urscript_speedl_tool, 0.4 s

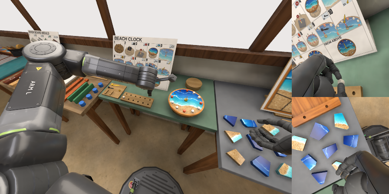R 383 354 146, -6 61 79, 4 79 -61, 20, tips 15 30 125, 21 65 125, 4 65 125, -13 65 121, -27 67 109. L -6 409 391, -1 100 4, 7 4 -100, 2, tips 17 -34 106, 18 -58 108, 7 -45 65, -10 -42 57, -22 -41 52. Base. Camera 1253, -5 75 66, 100 7 0

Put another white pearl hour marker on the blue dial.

speedl(in_tool([0.001, 0.000, 0.000, 0.00, 0.00, 0.00]), a=5) # right
rq_move(200) # right
set_thumb([0.000, 0.000, 0.000]) # right
set_index([0.000, 0.000, 0.000]) # right
set_middle([0.000, 0.000, 0.000]) # right
set_ring([0.000, 0.000, 0.000]) # right
set_little([0.000, 0.000, 0.000]) # right
speedl(in_tool([0.217, 0.015, -0.023, 0.00, 0.01, -0.02]), a=5) # left
rq_move(255) # left
set_thumb([0.000, 0.000, 0.000]) # left
set_index([0.000, 0.000, 0.000]) # left
set_middle([0.000, 0.000, 0.000]) # left
set_ring([0.000, 0.000, 0.000]) # left
set_little([0.000, 0.000, 0.000]) # left
set_base([0.000, 0.000, 0.000])
